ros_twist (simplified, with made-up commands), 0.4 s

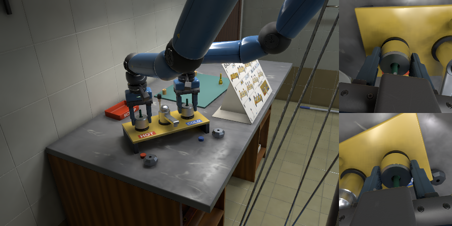R 542 -34 93, 0 0 -100, -46 -89 0, 52. L 593 157 92, -1 0 -100, -46 -89 0, 52. Base. Camera -235 653 601, 71 -54 -45, -63 -78 -5

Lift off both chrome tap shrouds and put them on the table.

right_twist: {linear: {x: -0.002, y: 0.001, z: 0.150}, angular: {x: 0.00, y: 0.00, z: -0.14}}
right_gripper: {position: 0.042}
left_twist: {linear: {x: 0.001, y: 0.001, z: 0.151}, angular: {x: 0.00, y: 0.00, z: -0.13}}
left_gripper: {position: 0.043}
cmd_vel: {linear: {x: 0.000, y: 0.000}, angular: {z: 0.000}}
